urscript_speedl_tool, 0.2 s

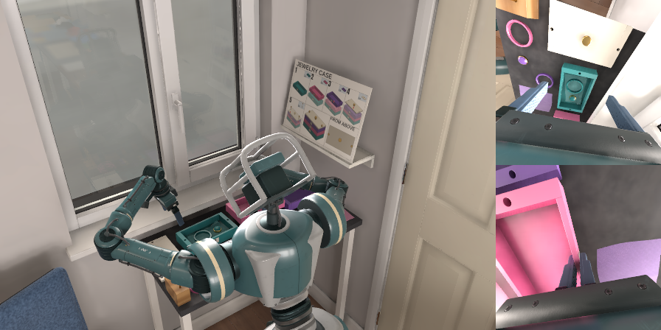R 37 1175 1544, 0 100 0, 55 0 -84, 8. L -309 1048 1367, 20 97 15, -60 0 80, 110. Base. Camera 1240, -1 52 85, 100 2 0

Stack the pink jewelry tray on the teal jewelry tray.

speedl(in_tool([-0.043, 0.000, -0.078, 0.00, 0.00, 0.00]), a=5) # right
rq_move(255) # right
speedl(in_tool([0.000, 0.000, 0.000, 0.00, 0.00, 0.00]), a=5) # left
rq_move(0) # left
set_base([0.000, 0.000, 0.00])
